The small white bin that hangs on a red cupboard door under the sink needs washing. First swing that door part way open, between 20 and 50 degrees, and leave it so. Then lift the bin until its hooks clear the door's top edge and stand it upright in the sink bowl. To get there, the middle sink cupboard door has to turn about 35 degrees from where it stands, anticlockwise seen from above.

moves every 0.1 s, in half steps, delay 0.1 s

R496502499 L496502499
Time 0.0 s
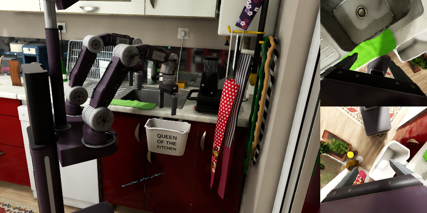C520 R513615552500600500449500586110e463539512 L464602620500600500551500414110e410535585

R500504500
R496510501e502512502 L496500501e504512502
R492520503e500520500 L492500503e504522502
R492528501e500530500 Le506532503
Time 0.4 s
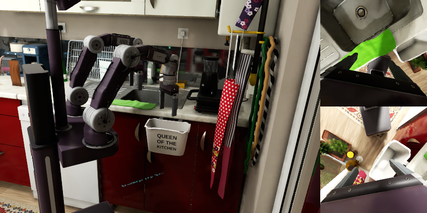C520 R513617552500600500449500586110e463541512 L465602620500600500551500414110e410537585

R496532499e502534500 Le507536505
R498536500e504538501 Le509540505
R498536500e504538502 Le511542505
R498534500e504536501 L500504500e513540508
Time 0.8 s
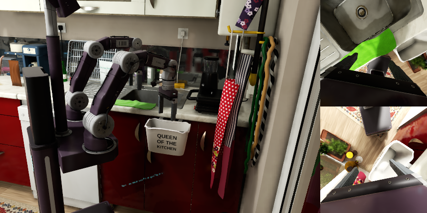C520 R513624552500600500449500586110e463548512 L464602620500600500551500414110e411545586

R498528500e504530501 L498504500e511534507
R498520500e504520502 L496504499e509524505
R498512500e502510502 Le507512505
hold
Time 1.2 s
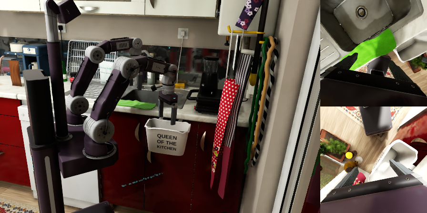C520 R513628552500600500449500586110e463553512 L465602620500600500551500414110e412549586

hold
R480510495503504504460
R461518491506508513460
R444528483510514519460
